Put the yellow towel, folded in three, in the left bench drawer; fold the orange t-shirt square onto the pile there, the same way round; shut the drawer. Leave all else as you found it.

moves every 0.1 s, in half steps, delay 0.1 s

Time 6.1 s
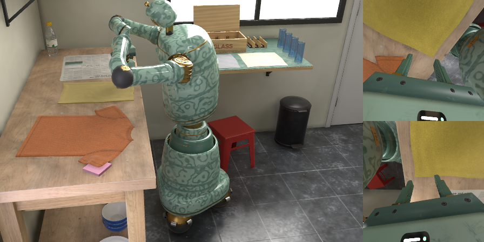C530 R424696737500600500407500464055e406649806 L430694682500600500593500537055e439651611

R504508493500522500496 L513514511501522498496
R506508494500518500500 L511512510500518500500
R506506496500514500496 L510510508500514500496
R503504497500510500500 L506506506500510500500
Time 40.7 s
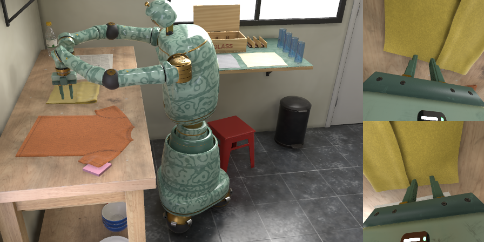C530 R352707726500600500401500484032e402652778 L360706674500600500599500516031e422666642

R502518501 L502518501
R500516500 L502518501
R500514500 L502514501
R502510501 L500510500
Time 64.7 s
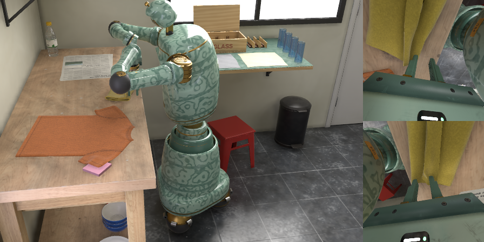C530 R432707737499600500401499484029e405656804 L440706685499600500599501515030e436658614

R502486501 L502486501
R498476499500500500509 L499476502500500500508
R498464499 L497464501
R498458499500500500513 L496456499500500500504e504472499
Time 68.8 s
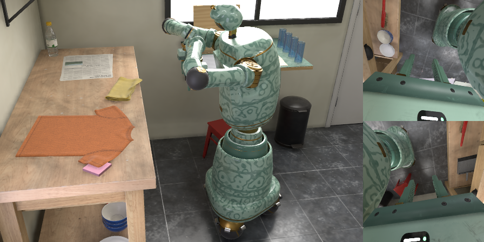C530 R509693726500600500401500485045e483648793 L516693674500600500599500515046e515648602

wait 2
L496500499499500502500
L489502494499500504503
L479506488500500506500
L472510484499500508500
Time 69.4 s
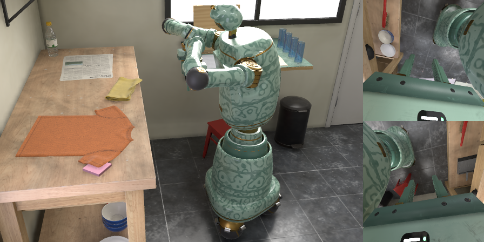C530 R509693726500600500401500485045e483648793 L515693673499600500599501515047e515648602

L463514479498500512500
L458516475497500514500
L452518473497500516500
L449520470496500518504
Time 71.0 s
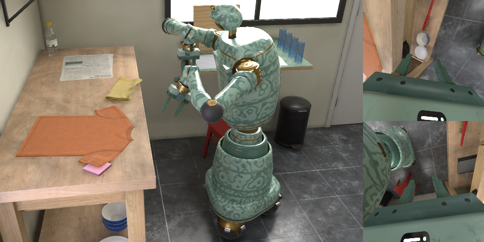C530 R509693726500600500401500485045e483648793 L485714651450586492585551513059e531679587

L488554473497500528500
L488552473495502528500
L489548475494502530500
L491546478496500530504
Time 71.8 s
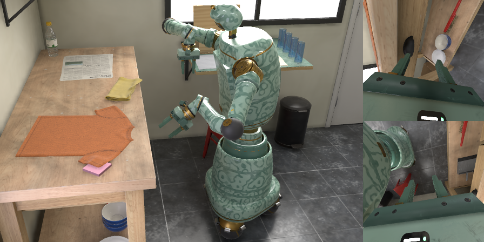C530 R509693726500600500401500485045e484648793 L479733641421559487559581509066e552694582

L484516486496500530500
L482514485496500530500
L479512487496502530500
L479512487495502532503
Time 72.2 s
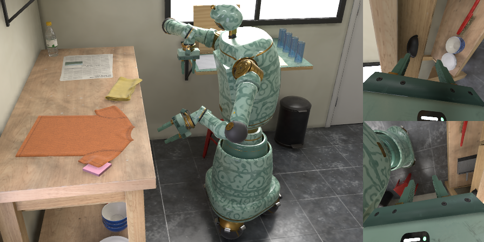C530 R509693726500600500401500485045e484648793 L476737638410541485541591507066e556698582

L481510489495500532500
L482508490496500530500
L484506490495500528500e494516511
L484506490495500526500
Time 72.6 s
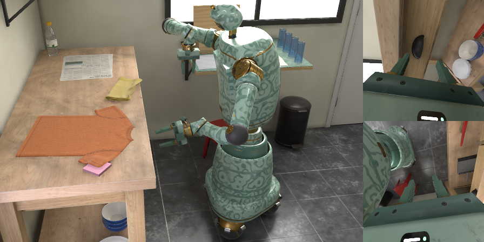C530 R509693726500600500401500485045e483648793 L471739635403520484520598504069e557702584

L486504493497500522500
L489504494498502518500
L493502496498502512500
L497502497497500508500
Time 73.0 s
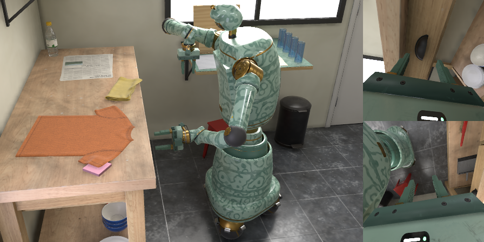C530 R509693726500600500401500485045e483648793 L468741633401503484503600501069e555705587

hold
hold
hold
L498498499
L494498500500500500497
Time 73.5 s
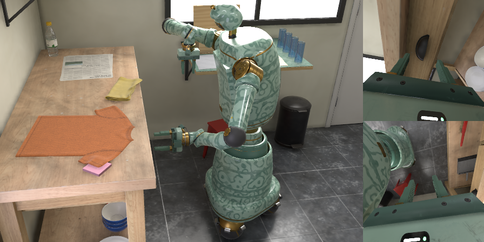C530 R509693726500600500401500484045e483648793 L468741633401500484500600500069e555706587

L486498497
L480498495
L476496496
L472496495500500500496
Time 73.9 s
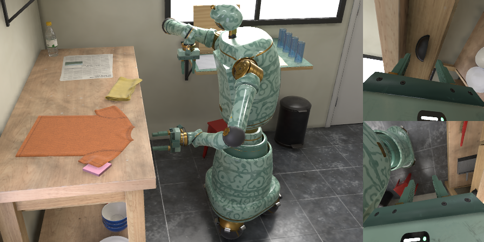C530 R509693726500600500401500485045e483648793 L465741632401500484500600500066e554706588

L470496494
L468496493
L466496495
L467496493500500500495
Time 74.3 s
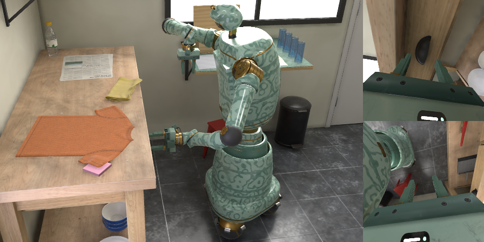C530 R509693726500600500401500485045e483648793 L459740631401500484500600500062e551706589

L470496494e480494504
L472496495e480492504
L474498495
L479496495500500500496
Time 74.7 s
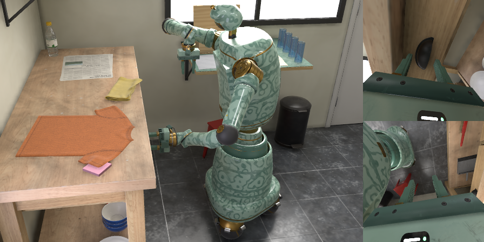C530 R509693726500600500401500485045e483648793 L452740630401500485500600500057e547705590

L486498497
L492498499
hold
hold
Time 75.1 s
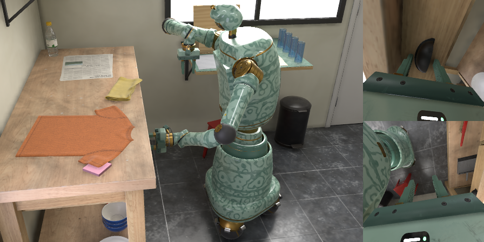C530 R509693726500600500401500484045e483648793 L449740629401500485500600500053e545704590

L500498500
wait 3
L502500501500500500460
L502500501500500500460
L500498500500500500460
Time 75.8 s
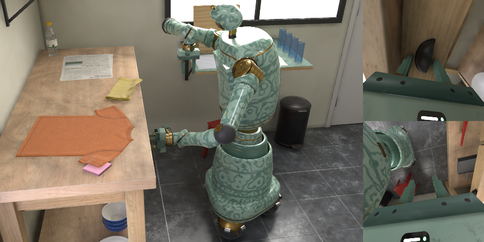C530 R509693726500600500401500485045e483648793 L448739629401500485500600500047e545704590

L502504501501500498490
L503504499499500497490
L503504499498500499490
hold
hold
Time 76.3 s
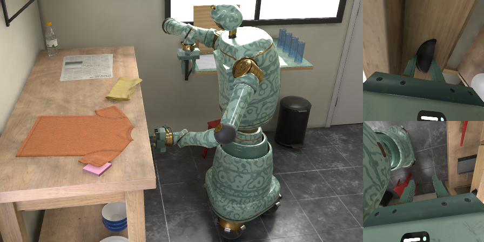C530 R509693726500600500401500485045e483648793 L448739629401499484499600501033e545704590

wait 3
L506504500
L512504502
L518504502
L527502503
L534502505
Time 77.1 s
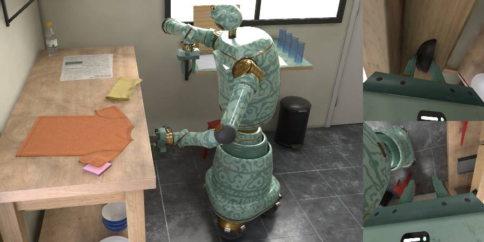C530 R508693726500600500401500485045e483648793 L449739629401499484499600501033e546705590

L542502508
L544502507
L542502506
L539502505
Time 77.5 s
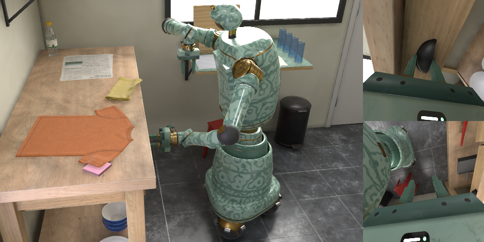C530 R509693726500600500401500484045e483648793 L455739630401499484499600501033e549705589

L539502505e516496491
L542502506e516496491
L544502507
L544502507
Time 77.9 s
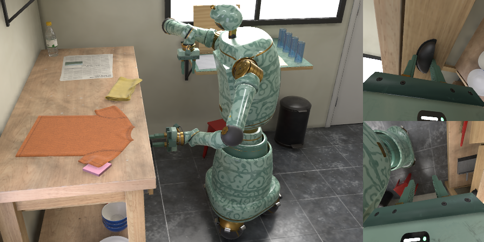C530 R509693726500600500401500485045e483648793 L463739631401499484499600501033e553705587

L544502507
L542500506
L542500508
L542500508
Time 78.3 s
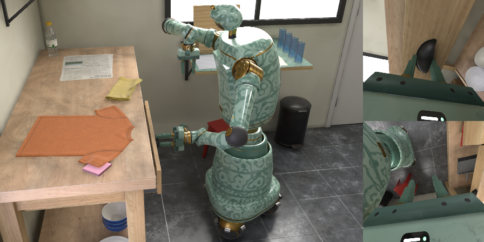C530 R509693726500600500401500485045e483648793 L471739633401499484499600501033e557705586

L540500507
L538500507
L536500506
L533500507e508496494
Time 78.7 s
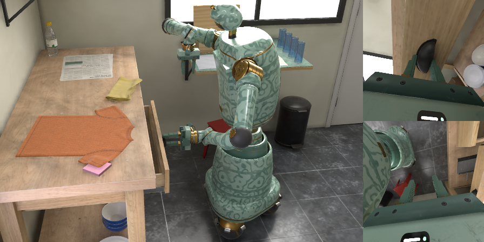C530 R509693726500600500401500485045e483648793 L479739634401499484499600501033e562705585

L532500507
L528500505
L521500505
L520500505
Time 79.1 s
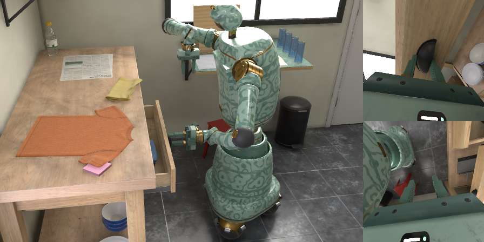C530 R508693726500600500401500484045e483648793 L485739635401499484499600501033e564705585

L513500505
L509500503
hold
hold
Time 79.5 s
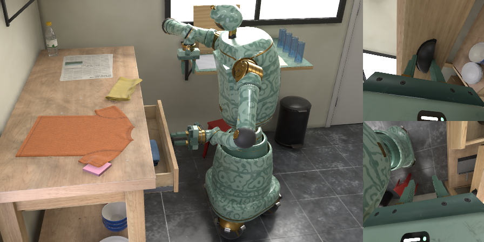C530 R509693726500600500401500484045e483648793 L487739635401499484499600501033e565705584

hold
L506500502
L509500503
L511500504
L515500505
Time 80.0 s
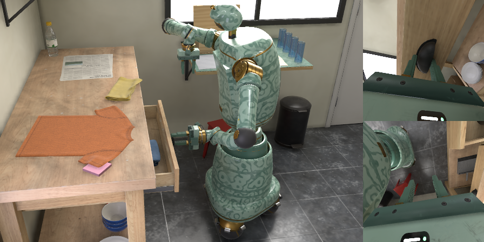C530 R508693726500600500401500485045e483648793 L488739635401499484499600501033e565705584

L520500505
L521500505
L525500507
L527500507
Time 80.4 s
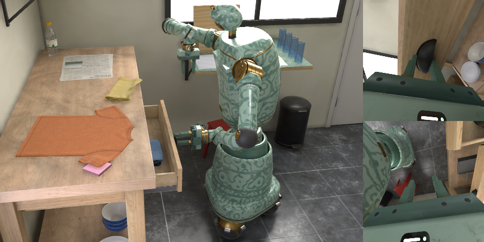C530 R509693726500600500401500484045e483648793 L491739636401499484499600501033e567705584

L532500507
L532500507
L533500507
L535500508
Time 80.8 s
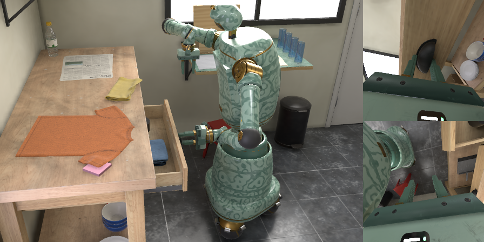C530 R509693726500600500401500485045e483648793 L497739636401499484499600501033e570706584

L537500509497502497500
L539500509
L539500509e509498499
L539500509
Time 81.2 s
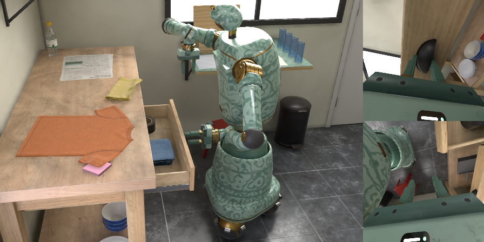C530 R509693726500600500401500485045e483648793 L504739637401499484499600502033e573706584

L537498509
L537498509
L539498509
L539498509
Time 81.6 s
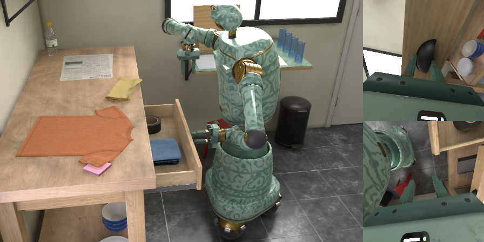C530 R508693726500600500401500485045e483648793 L511739639401500484499600502033e576706584

L537498509
L535498508
L533498507
L533498507
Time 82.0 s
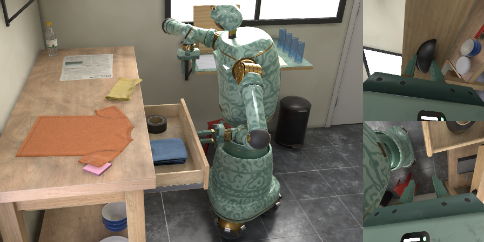C530 R508693726500600500401500485045e483648793 L519739640401500484499600502033e580706584

L531498509
L527498507
L525498507
L523498506
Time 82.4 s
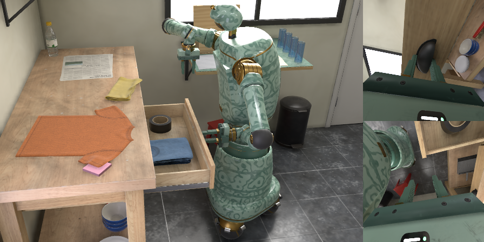C530 R509693726500600500401500485045e483648793 L524739640401500484499600502033e583706585

L519498507
L515498505e497502501
L511498504
L507498504
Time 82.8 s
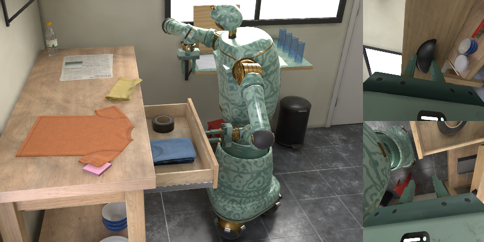C530 R509693726500600500401500485045e483648793 L528739641401500484499600502033e584707585

L505498504
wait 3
L507498504
L513498505
L520498505
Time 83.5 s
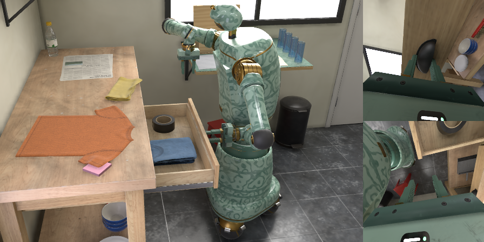C530 R508693726500600500401500484045e483648793 L528739641401500484499600502033e584707585

L521498505
L520498505
L516498503
hold
